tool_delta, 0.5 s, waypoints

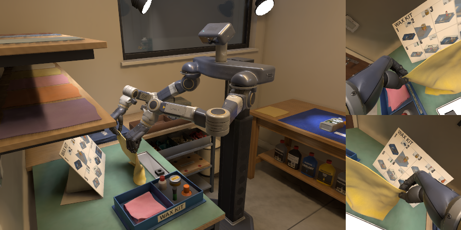R -320 558 1224, 7 99 -12, -84 0 -54, 0, tips 14 40 125, 24 50 125, 7 52 127, -10 43 56, -22 42 51. L -197 555 1018, -5 100 7, 88 1 48, 0, tips 16 -40 124, 25 -50 126, 6 -48 125, -10 -43 56, -22 -42 51. Base. Camera 1576, -1 35 94, 100 3 0

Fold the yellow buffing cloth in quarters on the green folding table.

R505480477500500500500t502518493i497491496m499490495r499500500l501499501 L503520478500500500500t501484494i496510496m500506496r500500500l500500500 B500500500
